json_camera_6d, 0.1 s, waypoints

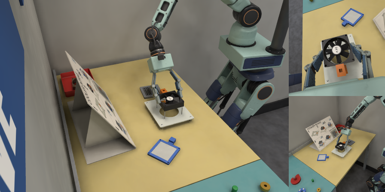R 107 5 1119, 25 97 -5, -93 22 -29, 91. Base. Camera 741, -2 -82 -57
{"arm": {"position": [0.107, 0.005, 1.119], "rotation": [0.268, -0.119, -0.956, -0.931, 0.222, -0.288], "gripper": 0.091}, "base": [0.000, 0.000, 0.000]}

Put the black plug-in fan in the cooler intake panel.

{"arm": {"position": [0.107, 0.009, 1.124], "rotation": [0.264, -0.118, -0.957, -0.933, 0.222, -0.285], "gripper": 0.082}, "base": [0.000, 0.000, 0.000]}
